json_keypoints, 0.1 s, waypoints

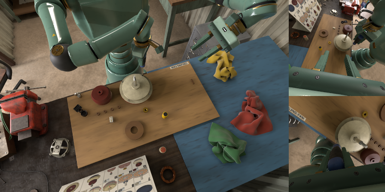R 365 58 217, 1 0 -100, 76 -65 1, 29. L 501 237 359, -1 -71 -70, -100 1 0, 45. Base. Camera 770 -78 801, -36 13 -93, 34 94 0
{"right": {"points": [363.1, 57.7, 336.8, 346.0, 73.4, 216.6, 383.1, 41.7, 217.0]}, "left": {"points": [501.9, 322.5, 443.5, 468.2, 237.4, 359.3, 533.5, 236.7, 359.2]}, "base": [0.0, 0.0, 0.000]}

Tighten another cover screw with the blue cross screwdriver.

{"right": {"points": [363.4, 56.6, 332.8, 360.2, 74.8, 212.6, 367.5, 36.5, 212.9]}, "left": {"points": [502.5, 323.4, 443.4, 469.3, 238.3, 359.0, 534.6, 238.0, 358.9]}, "base": [-0.5, 0.5, -0.001]}
